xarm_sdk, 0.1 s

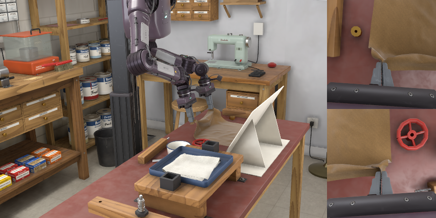R 269 -113 810, 25 -7 -97, -27 -96 0, 2. L 331 111 809, 24 -7 -97, -27 -96 0, 2. Base. Camera 645 -2004 1476, -25 92 -30, 97 25 -4
right.set_servo_cartesian([268.5, -113.3, 810.0, 179.9, -14.8, -15.9])
right.set_gripper_position(17)
left.set_servo_cartesian([331.0, 110.5, 808.5, -179.9, -14.5, -15.8])
left.set_gripper_position(14)
base.move(0.0, 0.0, 0.0)

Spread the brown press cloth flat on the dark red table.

right.set_servo_cartesian([233.6, -102.9, 775.8, 180.1, -10.9, -16.0])
right.set_gripper_position(39)
left.set_servo_cartesian([295.5, 120.5, 775.0, -180.1, -10.5, -15.8])
left.set_gripper_position(2)
base.move(0.0, -0.1, 0.0)
